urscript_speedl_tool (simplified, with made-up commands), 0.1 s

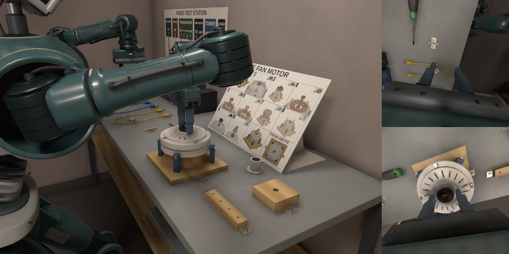R -17 304 801, 0 100 1, 40 1 -92, 49. L -227 235 1078, -1 100 0, -91 -1 -42, 46. Base. Camera 436, 0 36 93, 100 0 0

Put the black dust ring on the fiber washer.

right: speedl(in_tool([0.000, 0.000, -0.003, 0.00, 0.00, 0.00]), a=5)
right: rq_move(137)
left: speedl(in_tool([0.000, 0.000, 0.000, 0.00, 0.00, 0.00]), a=5)
left: rq_move(148)
set_base([0.000, 0.000, 0.00])
